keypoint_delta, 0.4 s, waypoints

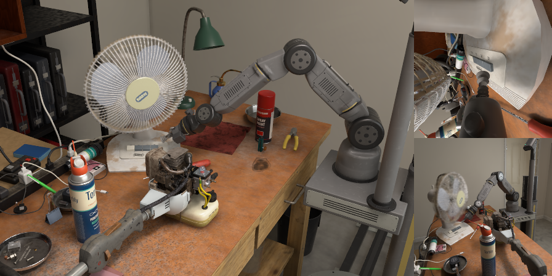R -147 789 1455, -82 55 14, 56 76 32, 40. Base. Camera 868, 1 47 88, 100 -1 0

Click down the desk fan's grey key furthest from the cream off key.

R495503500498498500498498500
